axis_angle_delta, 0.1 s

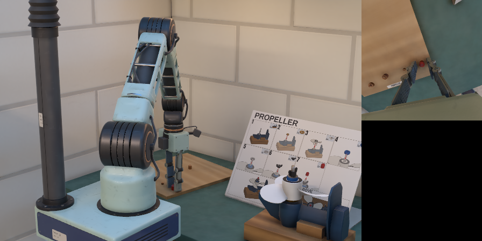R 506 257 36, 0 -1 -100, -30 -96 1, 33. Base. Camera -878 -900 744, 75 61 -26, 63 -77 0

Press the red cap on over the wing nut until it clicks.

base: 0.0 0.0 0.0
